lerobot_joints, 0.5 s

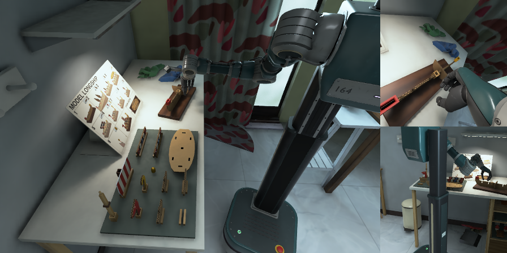R joints -49 7 80 99 13 -84 79, -188 -606 121, 1 -2 -100, -86 -51 0, 23, tips 15 28 124, 21 66 125, 4 66 125, -12 67 122, -28 69 109. Torso joints 795. Base. Camera 653 -196 695, -68 -30 -67, -41 91 1
{"j1.pos": -49.4, "j2.pos": 6.6, "j3.pos": 80.3, "j4.pos": 99.3, "j5.pos": 13.3, "j6.pos": -83.9, "j7.pos": 79.1, "grip.pos": 24, "thumb_x.pos": 15.0, "thumb_y.pos": 27.8, "thumb_z.pos": 124.5, "index_x.pos": 20.8, "index_y.pos": 66.1, "index_z.pos": 125.1, "middle_x.pos": 4.0, "middle_y.pos": 65.9, "middle_z.pos": 125.0, "ring_x.pos": -12.4, "ring_y.pos": 66.9, "ring_z.pos": 121.8, "little_x.pos": -27.8, "little_y.pos": 68.8, "little_z.pos": 109.2, "t1.pos": 794.6, "forward.pos": 0.0, "left.pos": 0.0, "turn_left.pos": 0.0}

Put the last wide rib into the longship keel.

{"j1.pos": -48.3, "j2.pos": -0.6, "j3.pos": 68.9, "j4.pos": 117.9, "j5.pos": 8.9, "j6.pos": -81.6, "j7.pos": 74.2, "grip.pos": 24, "thumb_x.pos": 14.7, "thumb_y.pos": 27.9, "thumb_z.pos": 124.4, "index_x.pos": 21.2, "index_y.pos": 66.2, "index_z.pos": 125.4, "middle_x.pos": 4.1, "middle_y.pos": 65.9, "middle_z.pos": 124.9, "ring_x.pos": -12.5, "ring_y.pos": 67.6, "ring_z.pos": 121.8, "little_x.pos": -27.8, "little_y.pos": 69.4, "little_z.pos": 109.2, "t1.pos": 794.7, "forward.pos": 0.0, "left.pos": -0.1, "turn_left.pos": 0.0}
